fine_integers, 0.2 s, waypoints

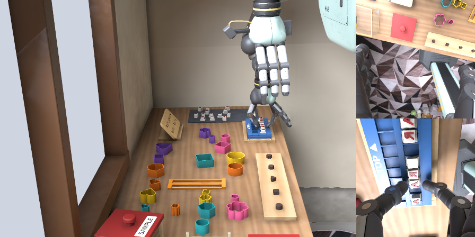R 263 -318 48, -2 -3 -100, -99 16 2, 20, tips 0 -20 145, 23 93 137, 0 18 147, -23 93 137. L 417 357 409, 0 0 -100, 0 -100 0, 126, tips 0 76 145, 23 -74 147, 0 -74 147, -23 -74 147. Base. Camera 688 1465 726, -6 -94 -33, -100 8 -5
26338,-31756,4820,20135,-23704,100,2031,0,-2036,14516,2303,9336,13666,0,1765,14659,-2303,9344,13654,41703,35678,40876,31411,-3,-25,12610,0,7574,14486,2303,-7409,14653,0,-7409,14653,-2303,-7409,14653,0,0,0

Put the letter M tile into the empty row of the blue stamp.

26306,-31742,4828,20106,-23720,113,1990,0,-1963,14503,2303,10144,13006,0,1808,14656,-2303,10135,13002,41724,35691,40859,31405,-3,-34,12610,0,7574,14486,2303,-7410,14652,0,-7410,14652,-2303,-7410,14652,7,6,-3
